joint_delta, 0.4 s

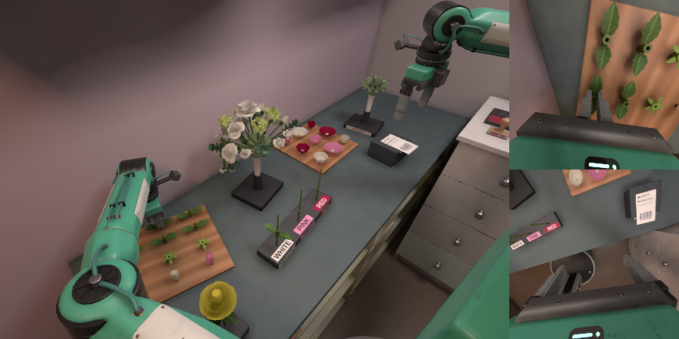R joints 147 66 -123 115 -62 100 -135, 450 -363 336, 0 0 -100, 0 -100 0, 110. L joints 87 29 -97 53 93 -80 -75, 775 295 39, 0 -1 -100, -99 15 -1, 10. Torso joints 509. Base. Camera 177 345 687, 62 -43 -65, -59 -80 -3

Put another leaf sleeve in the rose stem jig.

R499501499503498498501500 L535512498532512472524497 T503 B500500500
